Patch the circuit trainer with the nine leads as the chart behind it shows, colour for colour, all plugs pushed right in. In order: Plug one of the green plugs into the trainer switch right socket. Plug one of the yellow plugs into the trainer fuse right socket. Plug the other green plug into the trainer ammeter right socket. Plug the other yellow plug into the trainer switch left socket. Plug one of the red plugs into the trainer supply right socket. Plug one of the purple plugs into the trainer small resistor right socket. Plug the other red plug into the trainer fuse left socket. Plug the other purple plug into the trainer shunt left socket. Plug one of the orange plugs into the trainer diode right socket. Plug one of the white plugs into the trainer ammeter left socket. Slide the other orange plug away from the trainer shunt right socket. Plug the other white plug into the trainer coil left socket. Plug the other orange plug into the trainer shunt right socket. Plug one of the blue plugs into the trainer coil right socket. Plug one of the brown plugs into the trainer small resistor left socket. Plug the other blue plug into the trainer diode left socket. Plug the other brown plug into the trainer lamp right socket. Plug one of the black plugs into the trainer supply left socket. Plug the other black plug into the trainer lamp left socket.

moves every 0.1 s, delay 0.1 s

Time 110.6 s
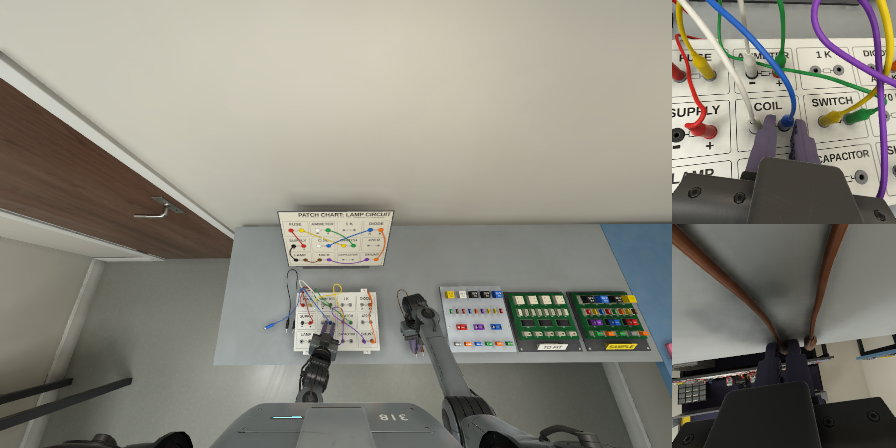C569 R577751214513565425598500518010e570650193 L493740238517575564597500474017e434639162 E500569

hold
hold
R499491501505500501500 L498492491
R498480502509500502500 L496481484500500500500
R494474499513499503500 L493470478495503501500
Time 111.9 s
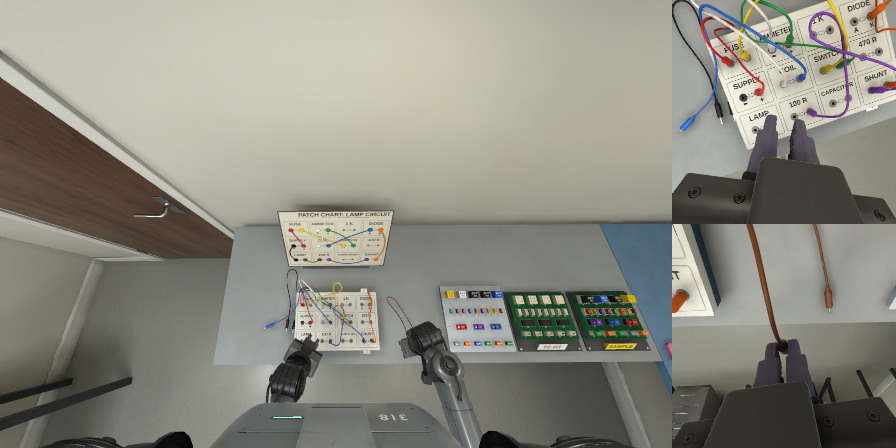C569 R561721217506597477598499521010e572629149 L477708227514596524586500449017e414628153 E500569

R468477504519499504500 L476491506487510508500
R468481503516499505500e570481516 L479496506489509507500
R470485502513499505500e551491526 L480500506491507507500
R470488501512500504500e538501533 L479502506492507508500
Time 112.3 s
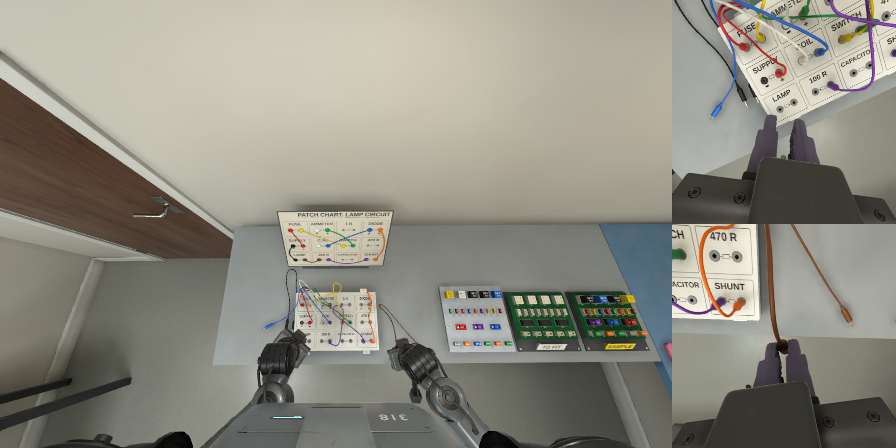C569 R549713218500600500597500523010e597621152 L469705229507599508579499438017e410633162 E500569

R473489501513500503500e520510531 L480505508491507508500e473513557
R470490501513499503500e492514510 L479508509491507508500e484508543
R466491499513499502500e475514494 L479510507491507509500
R457492500515500503500e465514487 L476515508490509510500
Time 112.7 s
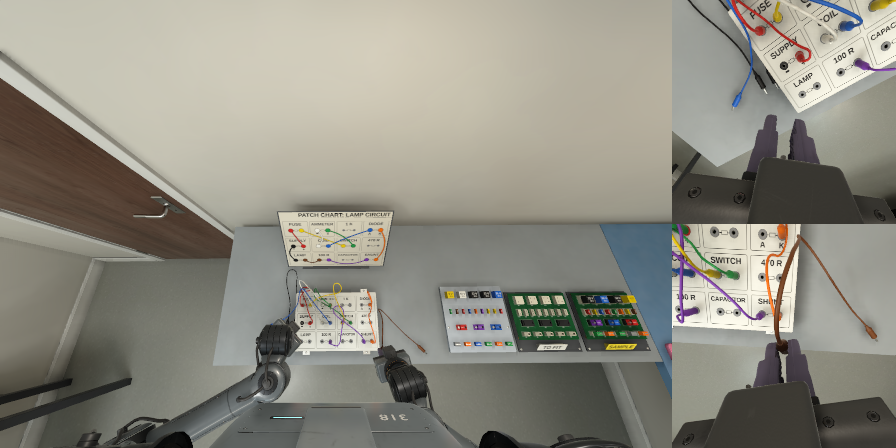C569 R535708219495598519597501524010e605624162 L460708232495600495571500430017e399639183 E500569

R450494502517500504500e461513486 L474521511490510511503
R447499501517499504500e461512489 L475527510490510512500
R445504501517499504500e461512494 L477531510490510513500
R446511502516499504500e462513500 L480536509491510513500
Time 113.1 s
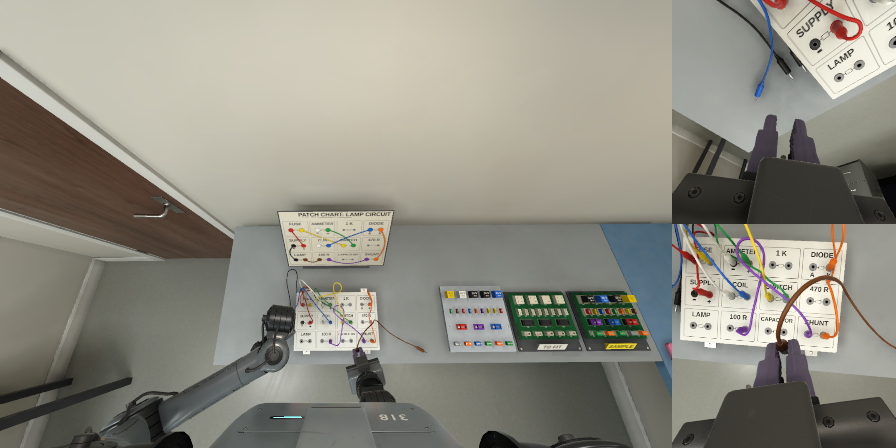C569 R513707219489590543597500525010e589630156 L449718236476595482560500420017e400641194 E500569

R449518502514499504500 L481541508492510513500
R455527502511499504500 L484544506493510512500
R463535503509499503500 L488542504494509511500
R474542503507499502500 L492533502495507508500
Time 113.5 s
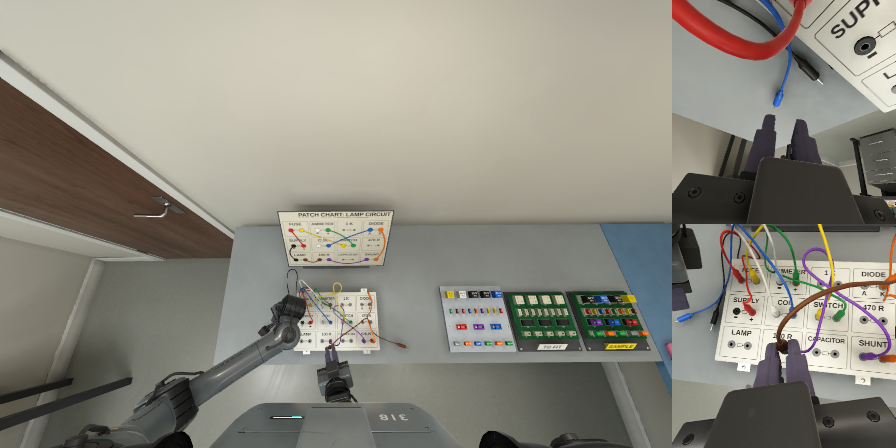C569 R492717220485579560597499526010e571636158 L441736239455586476547500412020e410646201 E500569

R484542503504500502500 L495521502497504505500
R493534501501500501500 L498510501
R499523500
R500512499
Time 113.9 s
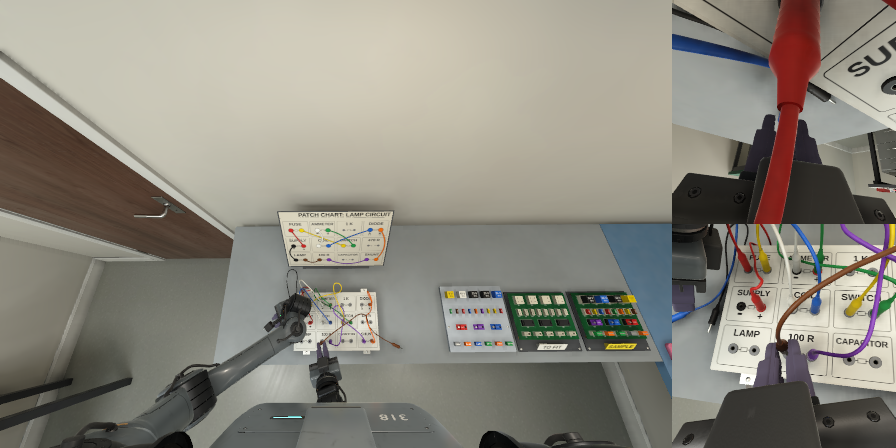C569 R486733221483575564597500526010e559640164 L440744240448582475543500410020e418649205 E500569

hold
hold
hold
R501502500 L496502498499500503500
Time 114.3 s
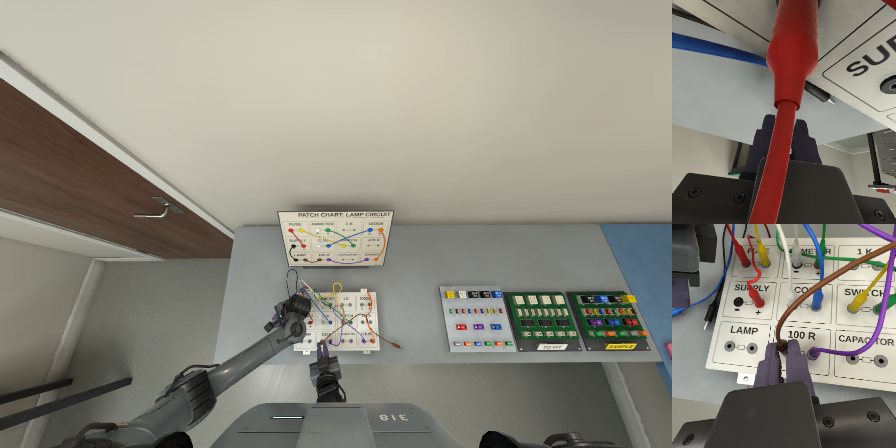C569 R486734221483575564597500526010e558641165 L440744240448582475543500410020e418649205 E500569

R501504500 L491503496497500507500
R501505501 L487503494496500509500
R501506500 L485504493495501510500
R500508499 L484507493495501511500
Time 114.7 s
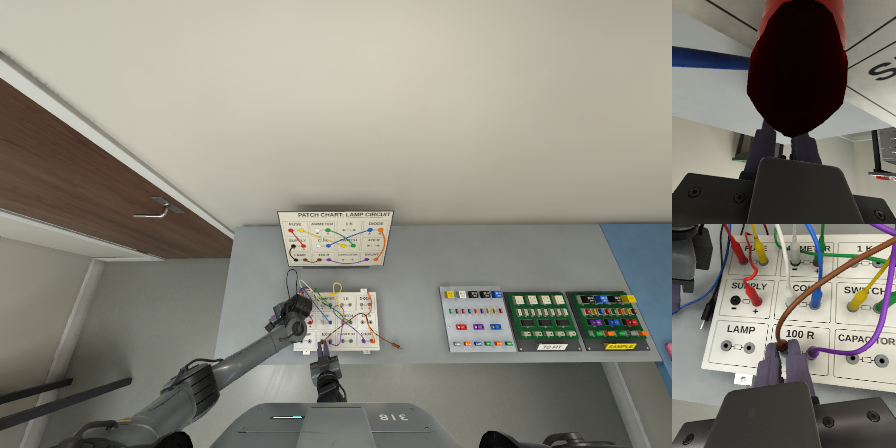C569 R486736221483575564597500526010e557641165 L435745238440575472542500409020e419649208 E500569

R501512498 L487509494496500510500
R502514497 L491512496497500506500
R502514495 L495513497
R502513496 L499509499
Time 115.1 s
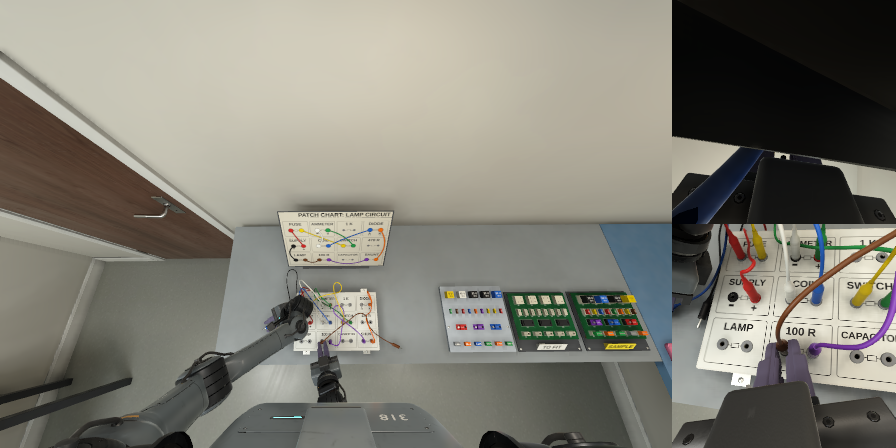C569 R486739221483573566597500526010e555641166 L430750236431565469542500409020e425650211 E500569

L500503499500500500500
R502506497497499499500
R501503499
hold
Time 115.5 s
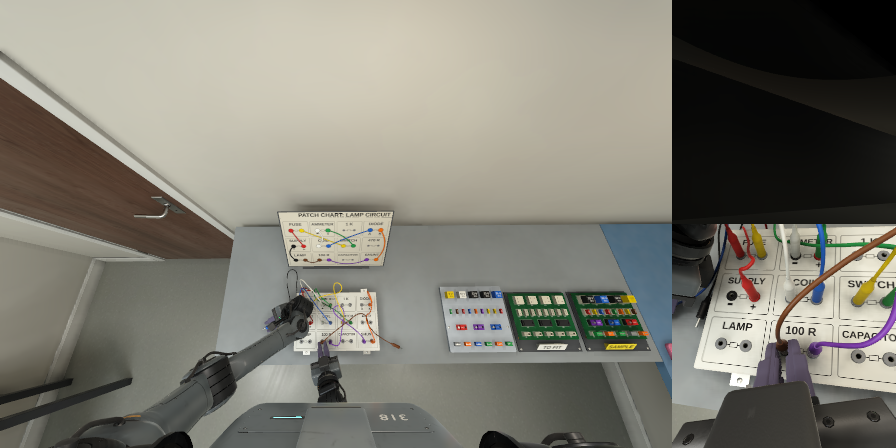C569 R486740221483573566597500526010e555641166 L430751235431565468542500409020e428650211 E500569

hold
R501503499499500499510 L500500499500500500480
R501503499499500499507
hold
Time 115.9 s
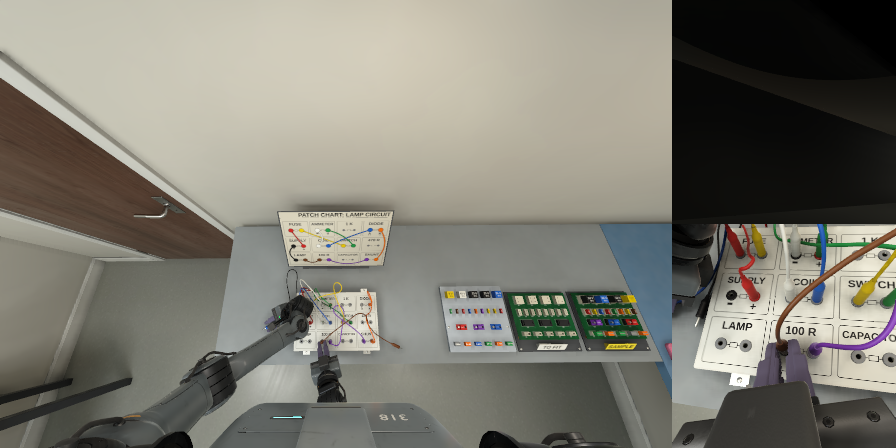C569 R486740221483574565597499526010e555641166 L430751235431565468542500409020e427650212 E500569

hold
R501502499
hold
hold
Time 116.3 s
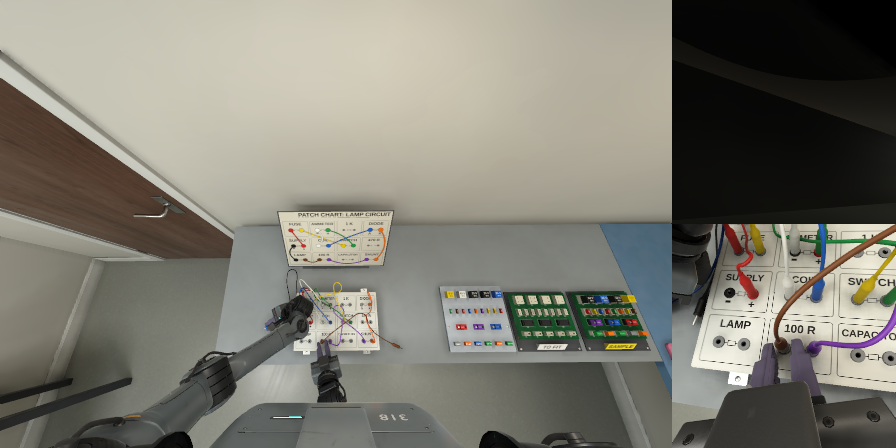C569 R486740221483575564597499526017e555642167 L430751235431565468542500409011e427650211 E500569

hold
R502491493e509499496 L501491501502498497500
R505480486499500500500e517495489 L503479501504496493500
R510470481496501499500 L507468500505495490500
R517464482492502498500 L513461500506493487500
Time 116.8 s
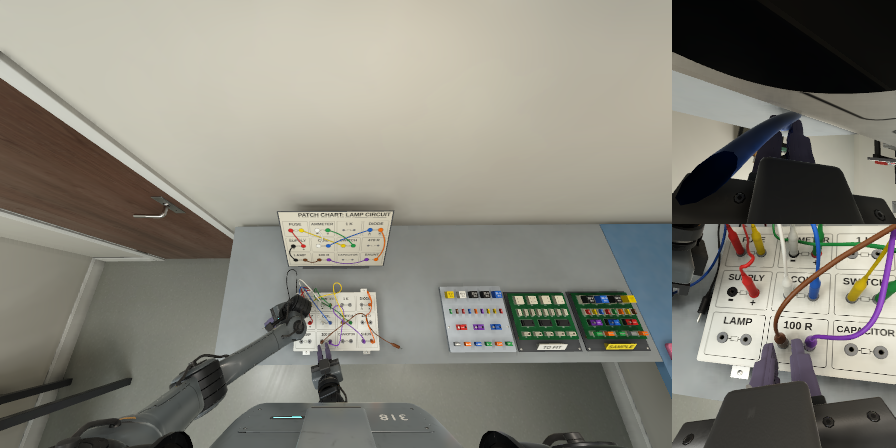C569 R487736218483575564597499526017e559641164 L431747236436570469545501410011e421649209 E500569

R527462488488503497500 L517460502508493486500
R534462494486503497500 L519462503509493486500e472490490
R539466499486504497500 L522464503509493487500e479491491
R540473502487504497500 L523467503508493488500e485493490
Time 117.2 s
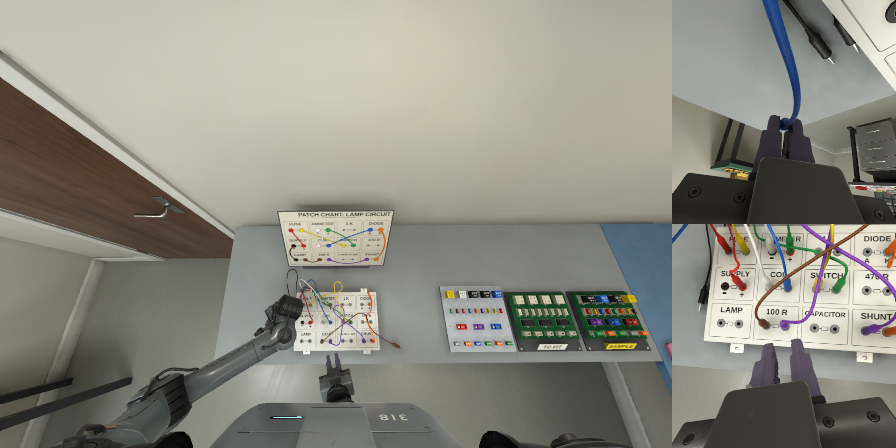C569 R498719212488585550597500523017e572634155 L438730237455585472553501415011e405645203 E500569

R526484501492502498500 L515480502505495492500e493496487
L505493501e500499485
Le503499484
Le503499484
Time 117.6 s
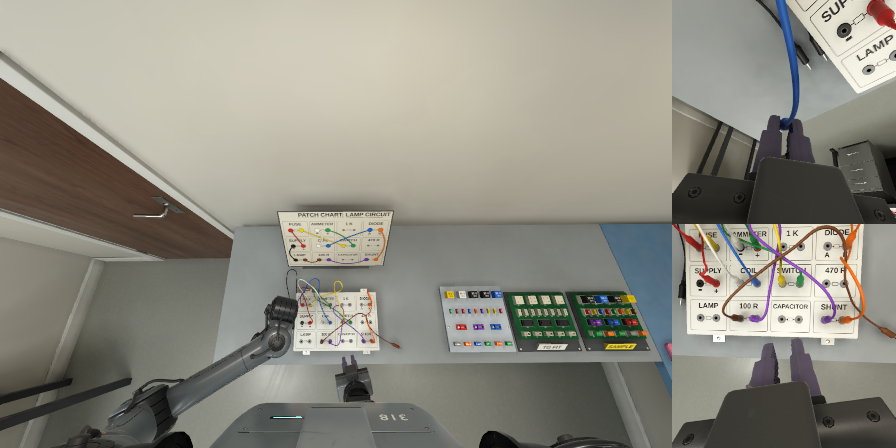C569 R509712212492591540598500520017e580630153 L444721237467591476559500419011e401643198 E500569

Le504500485
Le504500486
R503499501498500499500 L503498501501500499500e505500486
R521493504493501498500 L515485503504497494500e504498484
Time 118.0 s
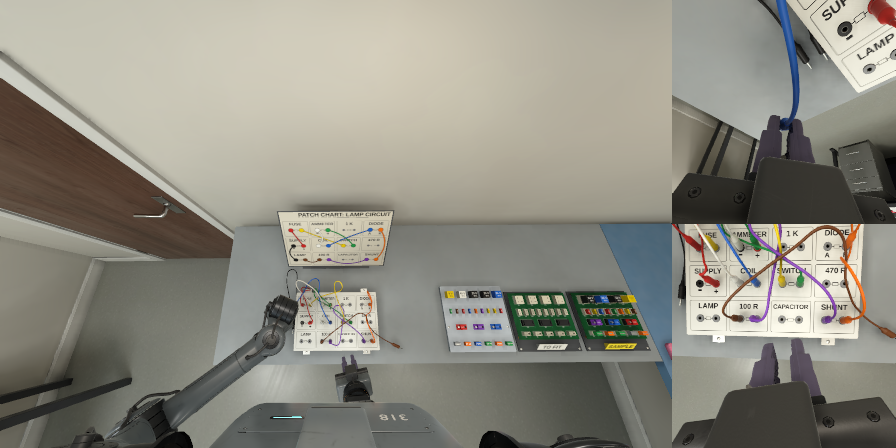C569 R509712213492591540598500519017e580630153 L444721237467591476559501419011e402642192 E500569

R540486507489503498500 L529472505508493490500e502497486
R550485509487503498500 L540468507510492488500
R547489510487503498500 L540471507509492490500
R529494507492502499500e508493496 L525482504505495494500
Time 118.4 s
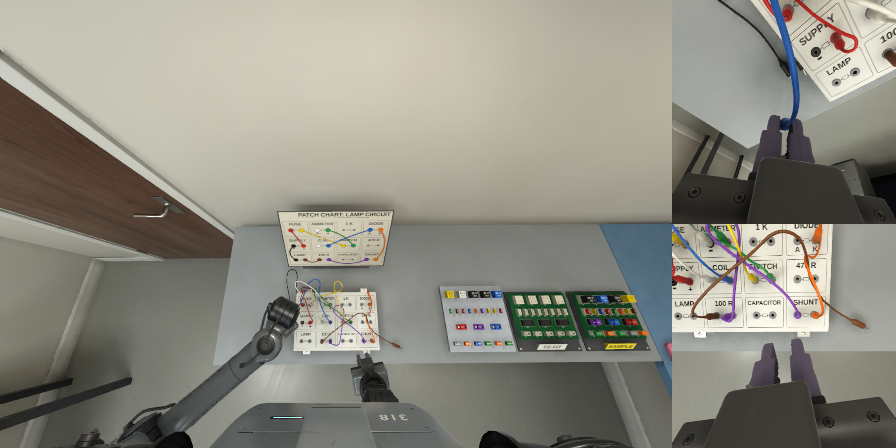C569 R524707215496596526599500517017e588628154 L455711239481597484566501425011e404642186 E500569

Re486490481 L508494501
Re474488475
Re471487476
Re470486477
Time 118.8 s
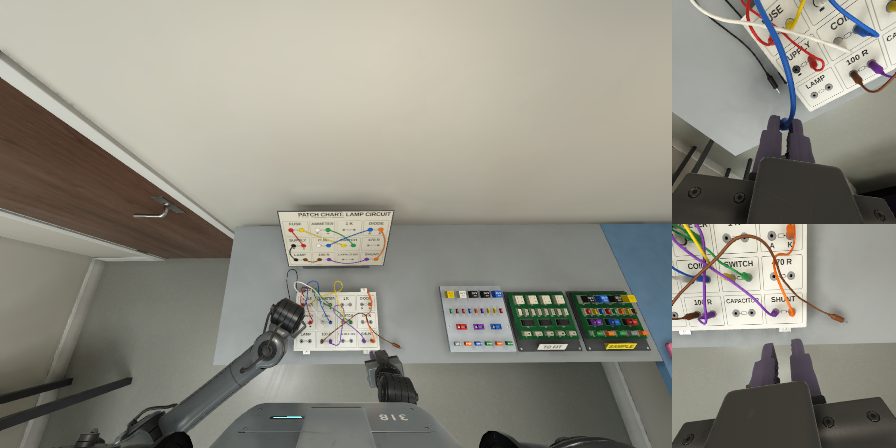C569 R531705217496598519599501515017e586624148 L461706240486598487569500428011e404642187 E500569

R503500500500500499500e472488481 L502499501
R520499505495501499500e494497496 L519492504503497497500
R540498511490503498500 L540484507506493494500
R551499516487503498500 L552484509506492494500
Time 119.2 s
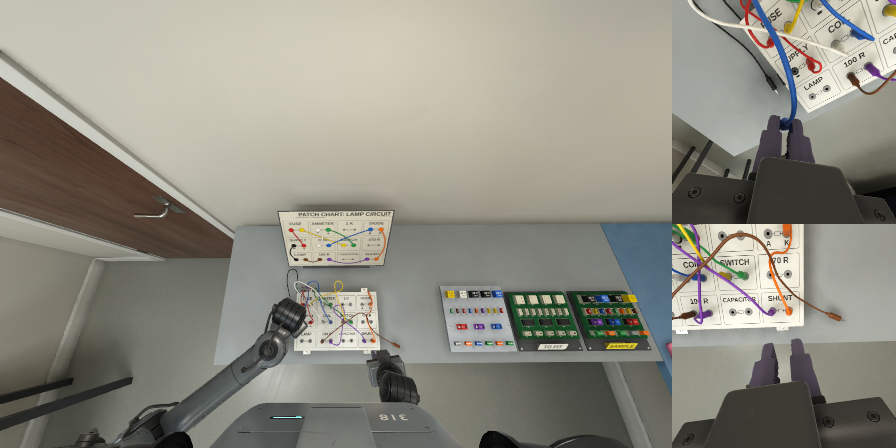C569 R534705217497599516599500514017e577619141 L465704241488599489570500429011e405643188 E500569

R550502515486503499500 L552489509505493495500
R550506514486503498500 L552495508505493496500
R550510512485504498500 L552501508505493496500
R549515514484504498500 L550508510507494494500
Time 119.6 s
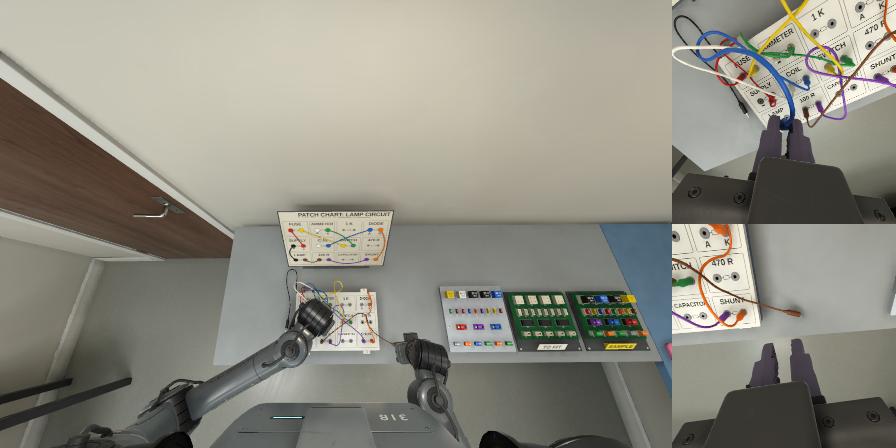C569 R556706223500600496600500510017e569623143 L487700244496600497578501438011e413647200 E500569

R546519513483504499500 L547513510510495492500
R540523511484503499500 L542518509513495490500
R531526508485503499500 L537521509515496489500
R522522505487503499500 L530524508515497490500
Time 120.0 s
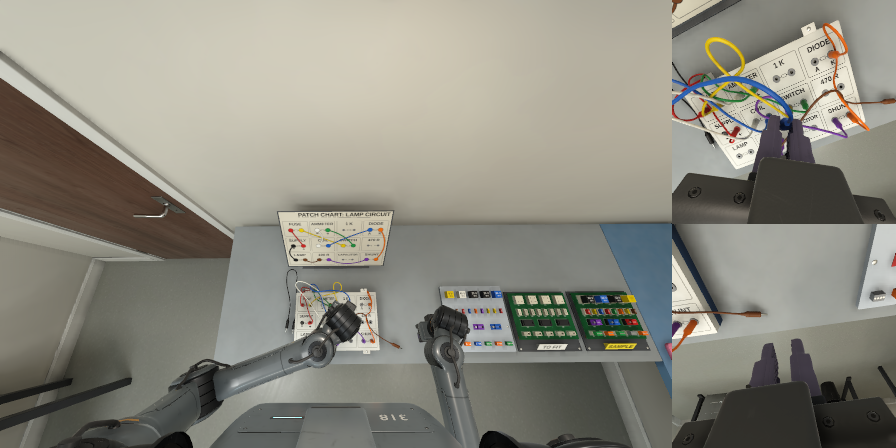C569 R576715229500596471600501504017e563638159 L508705249507599511583501445011e422650208 E500569

R513515503491502499500e515511524 L526527509515497490500e507500511
R506508501496501499500e511505513 L522531508516498490500e509501505
R502503499 L518533506516499490500
L512535506515499491500
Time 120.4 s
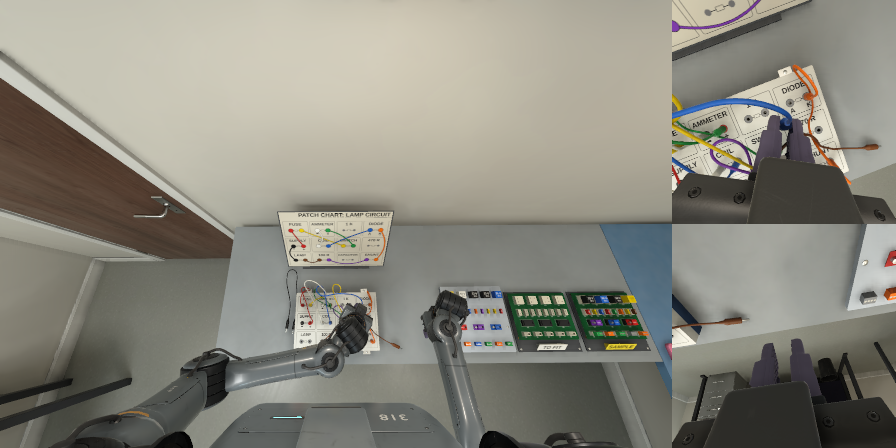C569 R582722230500591458600500501017e569643170 L521717252520592534586500449011e426650214 E500569

R499500500500500500500 L508535506514499492500
L504530504510499495500
L500523501504500497500
R500500501 L499514499501500499500
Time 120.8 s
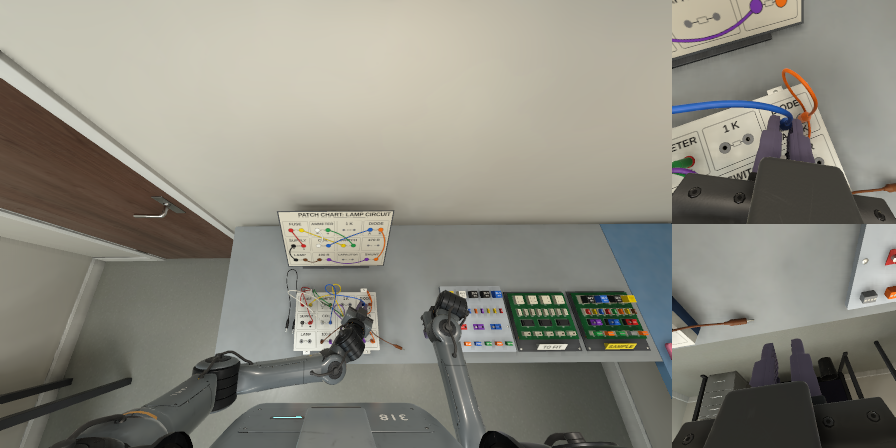C569 R582722230500591458600500500017e569643170 L525731255529581552587501450011e431651212 E500569

hold
hold
hold
hold
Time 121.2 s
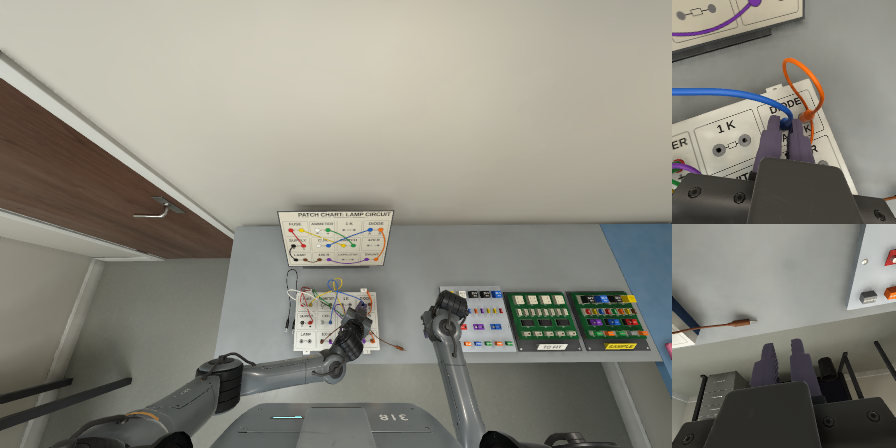C569 R582722230500591458600500500017e569643171 L525735255530580552587500450011e432651211 E500569

hold
hold
hold
L500503500
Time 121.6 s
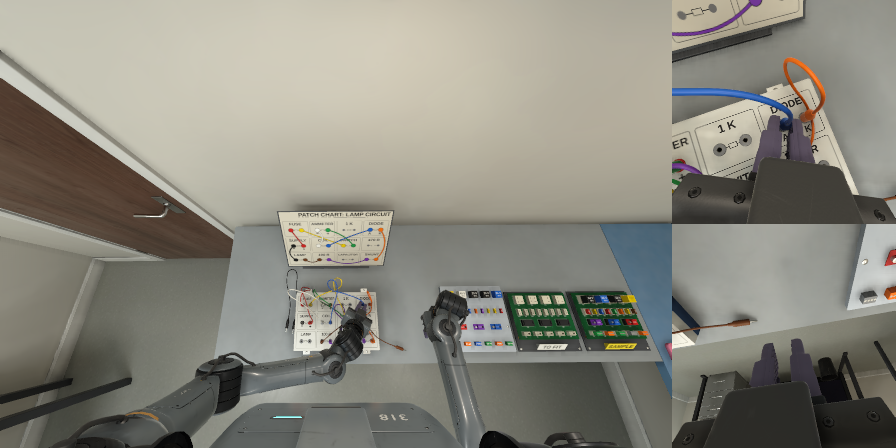C569 R582722230500591458600500500017e569643170 L525735255530580552587500450011e432651211 E500569

L500505500
L500505500
L500505500
L500508499
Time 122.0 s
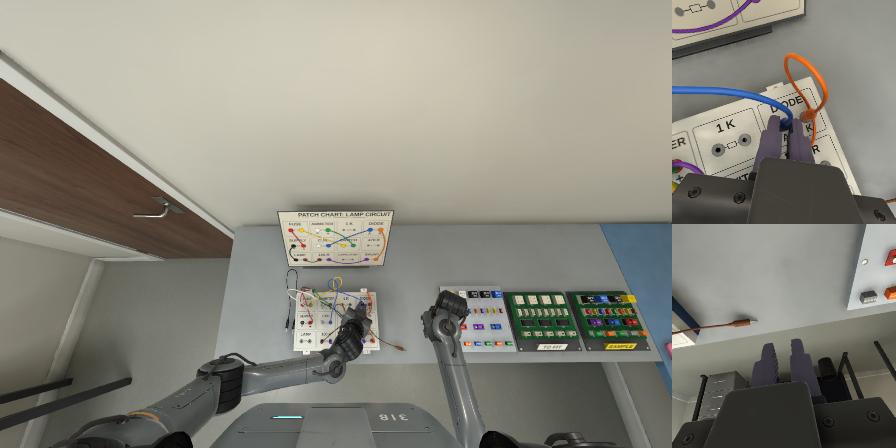C569 R582722230500591458600500500017e569643170 L525736255530580552587500450011e433651211 E500569

L498512498e504500502
L498514497
L497514496
L497514495
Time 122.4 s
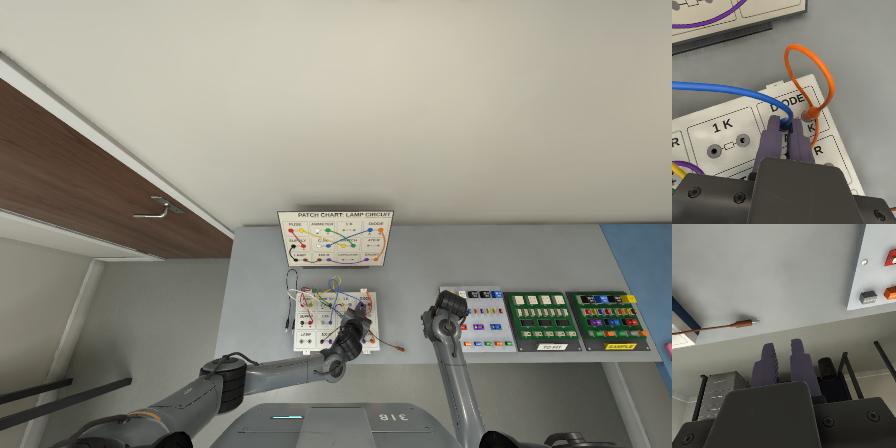C569 R582722230500591458600500500017e569643170 L525739255530579553587500451011e435651211 E500569

L497510495
L498507497
L498504498498500502510
L498504498498500501507
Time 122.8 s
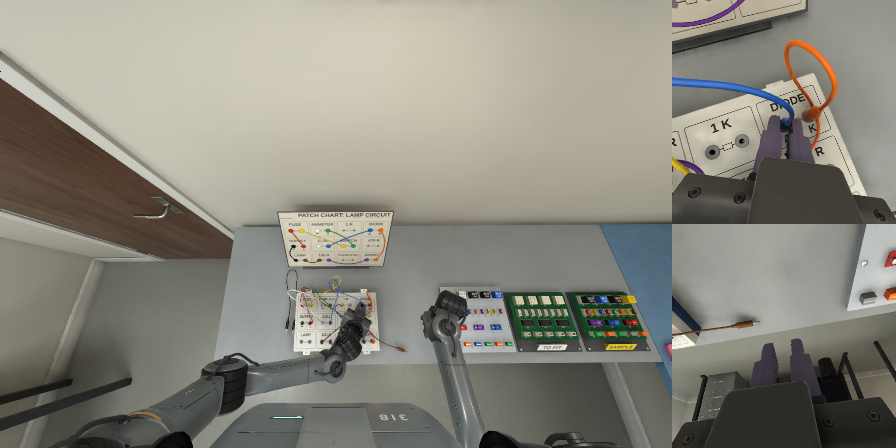C569 R582722230500591458600500500017e569643170 L525740255530579554587500451010e435651211 E500569

hold
hold
hold
hold
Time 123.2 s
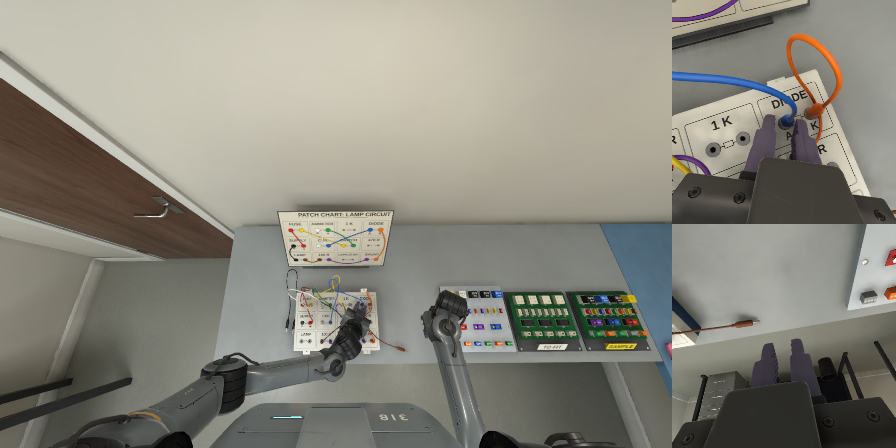C569 R582722230500591458600500500017e569643170 L525741254530580552587500451021e435651211 E500569

L500500500
hold
hold
L500500500
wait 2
R497502498500496500500 L497490494
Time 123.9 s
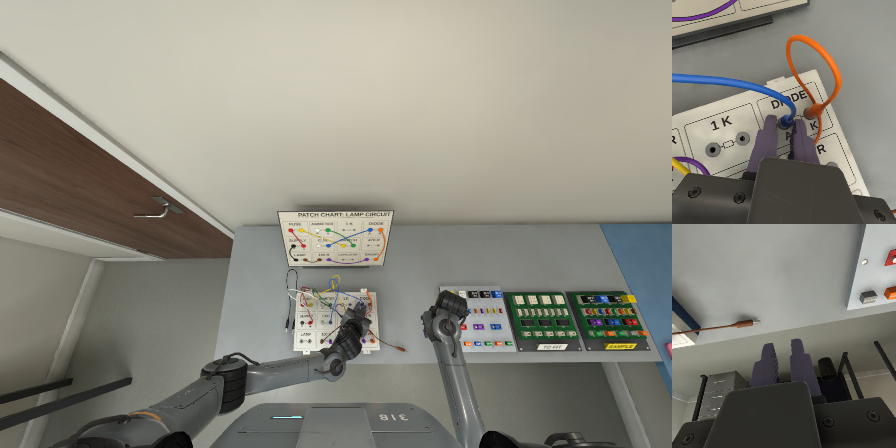C569 R582722230500591458600500500017e569643170 L525741254530580552587500451017e435651211 E500569

R493503496500491500500 L493480488499500501500
R490505493500487500500 L492472485495500503500
R489506492500484500500 L493468486491499505500e484498501
R487507492500483500500 L494467489487498507500
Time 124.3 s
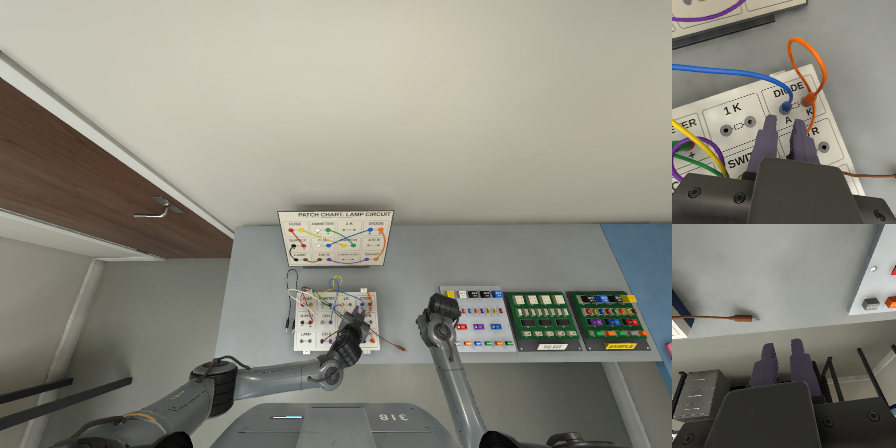C569 R579724228507591458599500516017e572642169 L522731249527584548587500451017e429651210 E500569

R486507492500483500500 L493468491485498508500
R487508492500482500500 L486469494485497508500
R487508492500482500500 L476472497486496508500
R486509493500482501500 L461480500487495507500
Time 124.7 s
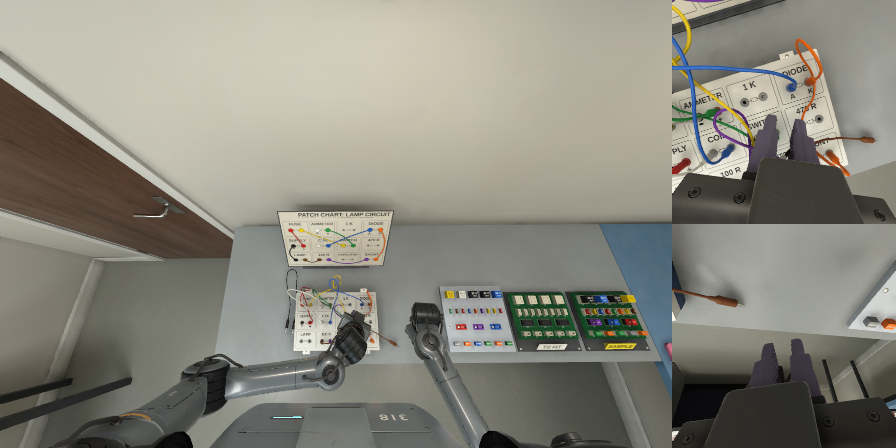C569 R573727224518590462591499542017e580639167 L517717246515594529589500454018e425650211 E500569

R485509493500482501500 L450489502488495506500
R485510493500482500500 L446497503488495506500
R487510493500482500500 L446502504487495506500
R488510493500482501500 L447507503487495506500
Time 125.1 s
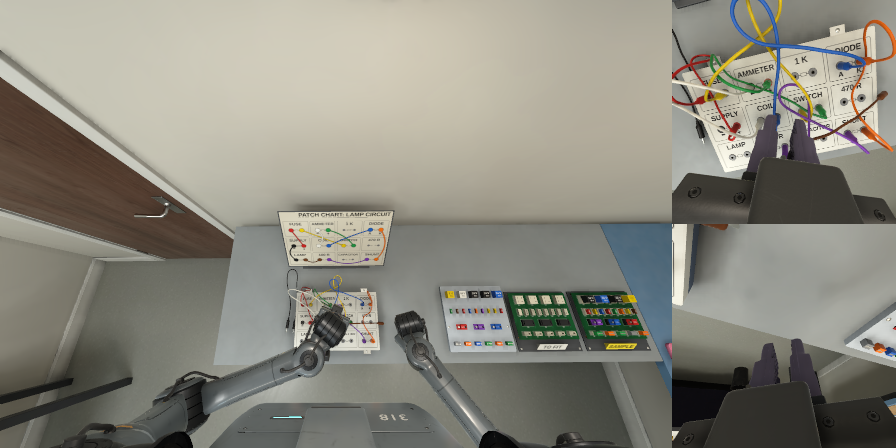C569 R567731221528590468576500565017e589638170 L495713247505599511592500461017e416648201 E500569

R487511493500483501500 L447512502486494506500
R487511494500483500500 L448517503485493506500
R488511495500482500500 L451520502484493505500
R489511495500483500500 L457524501484493505500
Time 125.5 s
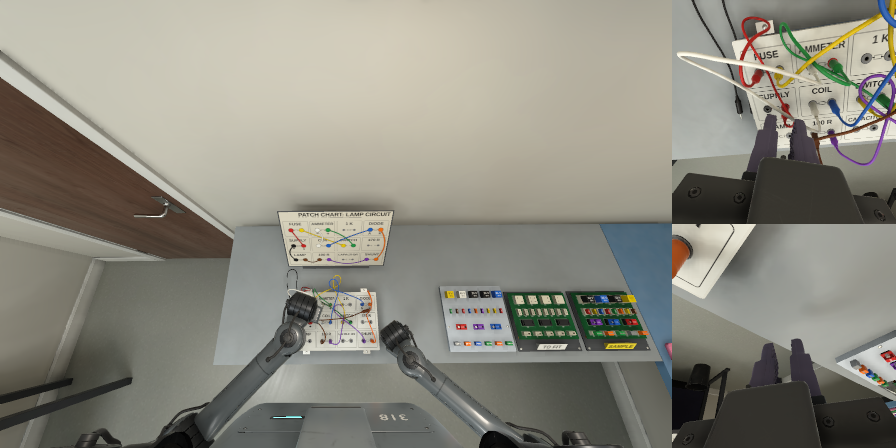C569 R561736218536590477555500583017e596638178 L472719248496599488595500469018e421647184 E500569

R490511496500484501500 L462527501484493505500
R493509497500488501500 L468529501484494505500
R496505498500492500500 L474530500484494504500
R498502499500496500500 L480532499484494504500
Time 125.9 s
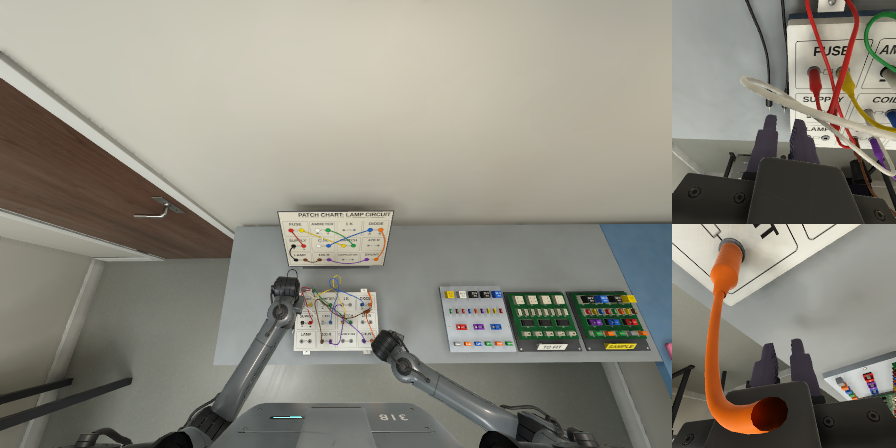C569 R558740217540591485536500593017e600639187 L456731247492593464598500479017e431649187 E500569

R499501500 L485531499485494503500
L491524499488495502500
L495516498492497501500
L497509498
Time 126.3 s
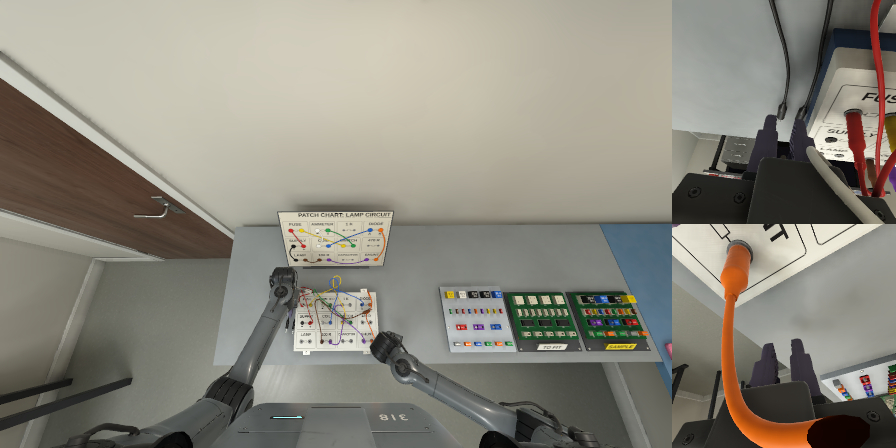C569 R557741217540591486534500594017e600639189 L450743247493583444599500487017e439651201 E500569

hold
L500501499500500501500
hold
hold
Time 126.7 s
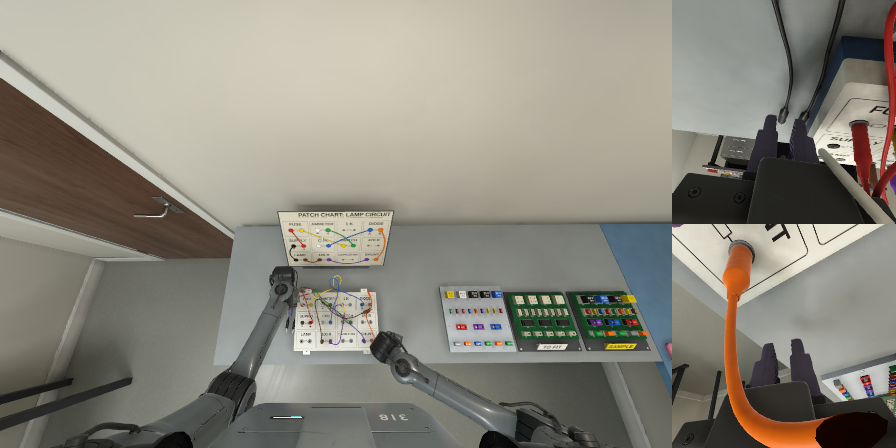C569 R557741216540591486534500594017e600639189 L450744247493582443599500488017e440651204 E500569

R496488504500498501500
R492476508500495501500
R488465514501492502500
R483458519501490503500
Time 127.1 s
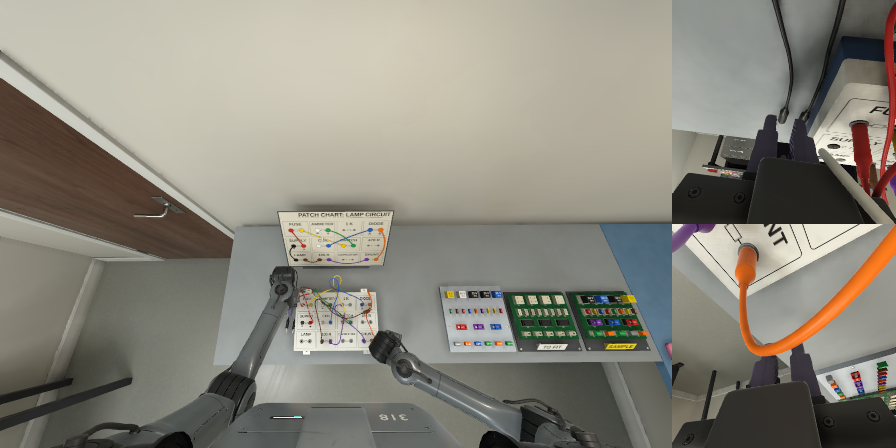C569 R555734219539591488529500596017e602639190 L450744247493582443599500488017e440651204 E500569

R479457523500489504500
R474460526500487504500
R470468530500484504500
R468478533501483505500
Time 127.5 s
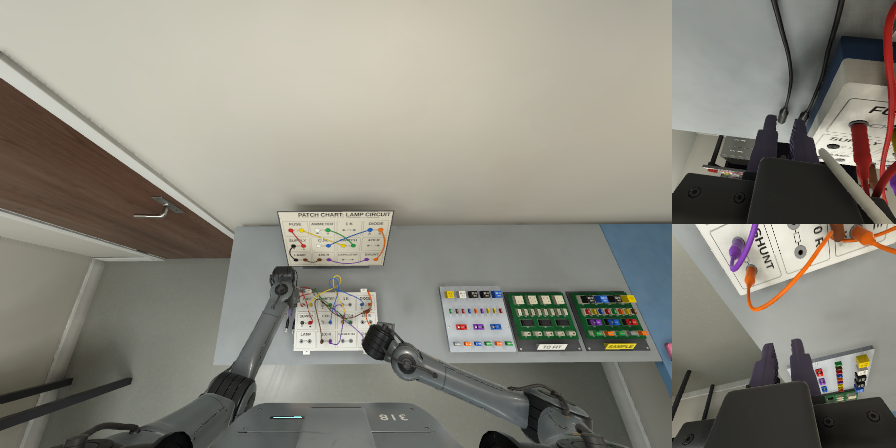C569 R543714232534594497508500600017e605639200 L450744247493582443599500488017e440651204 E500569

R468493532500482506500
R471509529499482506500
R475524524499483506500
R480532519499484505500
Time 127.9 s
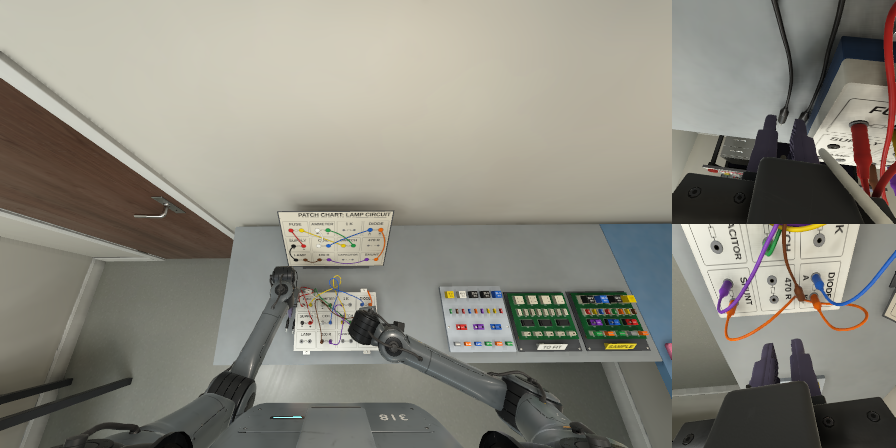C569 R531715243526596504484500599017e598642203 L450744247493582443599500488017e440651204 E500569

R487530513500488504500
R493523507500492503500
R498513502500496502500
hold
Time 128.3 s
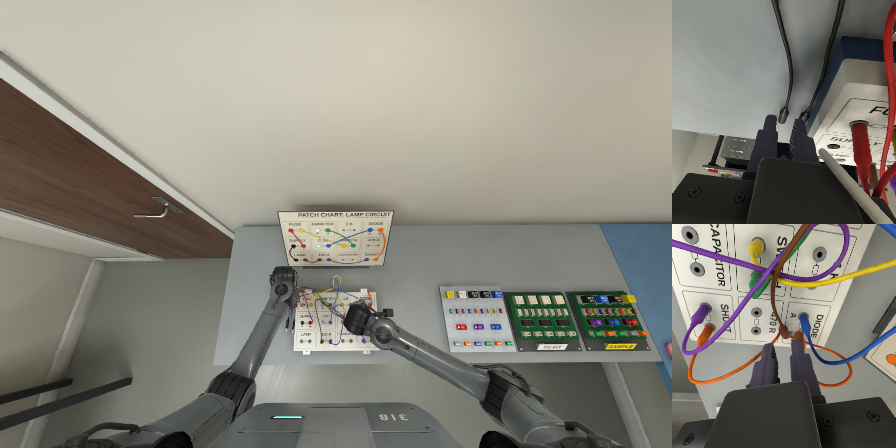C569 R526727248521598507468500595017e592645205 L450744247493582443599500488017e440651204 E500569

hold
hold
R504510500501500497500
R508520502502501493500
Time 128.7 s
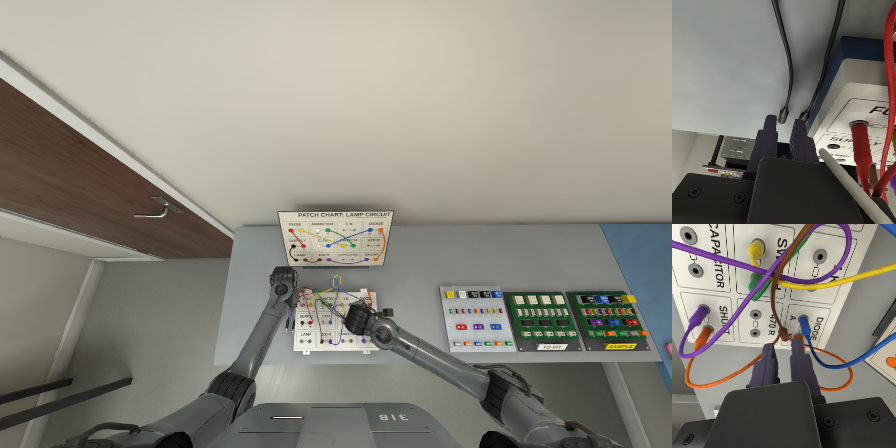C569 R526728248521598507468500595017e592645205 L450744247493582443599500488017e440651204 E500569

R509523504502501493500
R507522502502500495500
R504517500501500498500
R501512500
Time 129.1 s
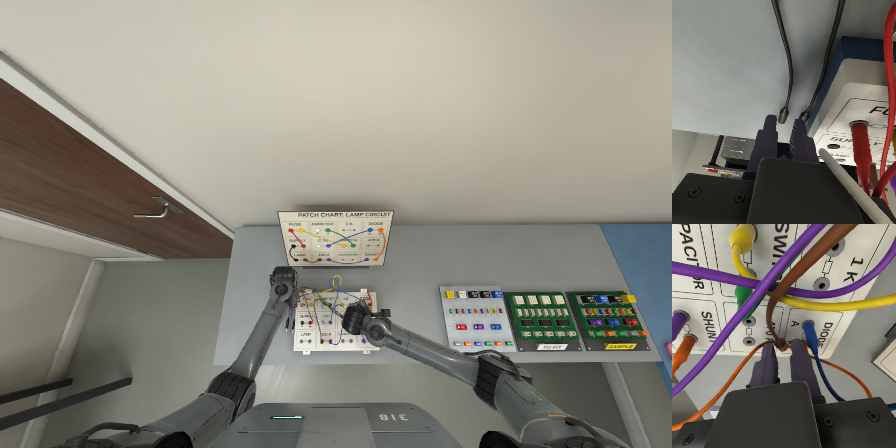C569 R530737249530595510468500595017e590646212 L450744247493582443599500488017e440651204 E500569

hold
hold
R501500500500500500483
hold
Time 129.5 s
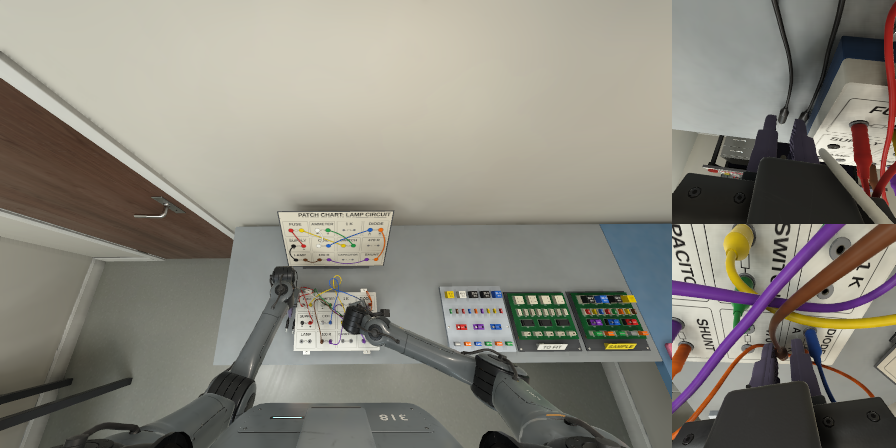C569 R530740249529595510468500595017e588646213 L450744247493582443599500488017e440651204 E500569

hold
hold
hold
hold
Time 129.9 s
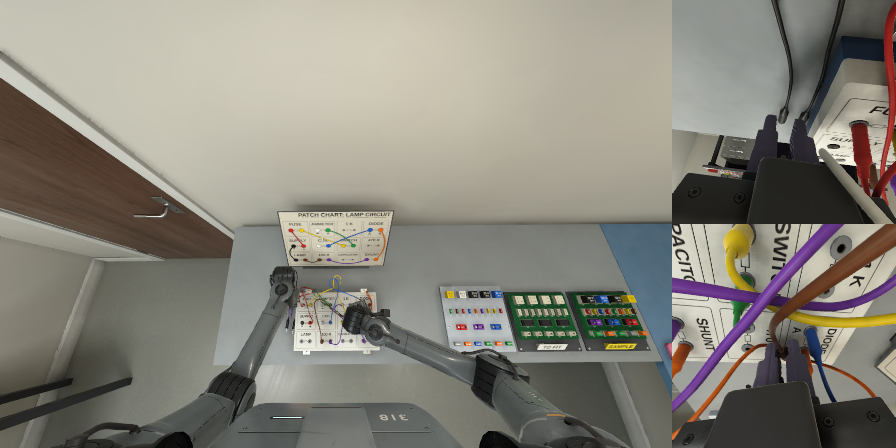C569 R530740249529595510468500595010e588646213 L450744247493582443599500488017e440651204 E500569

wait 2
R498490499499503502500
R497478498498506506500
R494467496498509509500
R490461493498511510500
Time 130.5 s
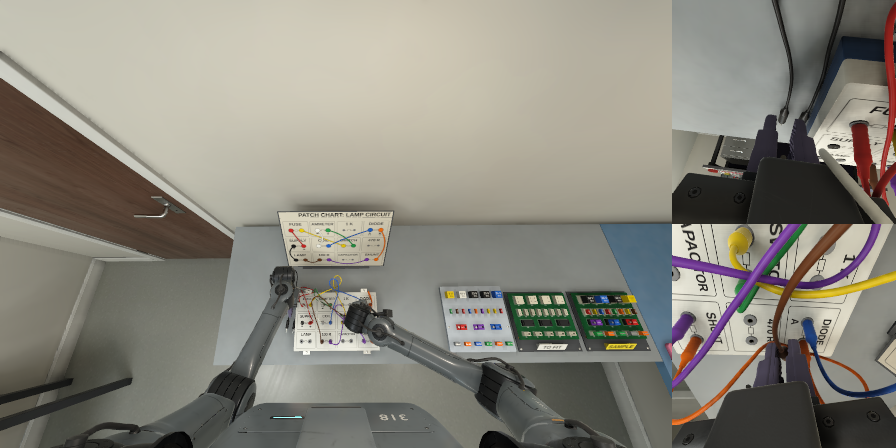C569 R529733249524597506475500597010e590646208 L450744247493582443599500488017e440651204 E500569

R485459491498512511500
R482461490498513512500
R479465489499513513500 L500500499
R478468487499513513500
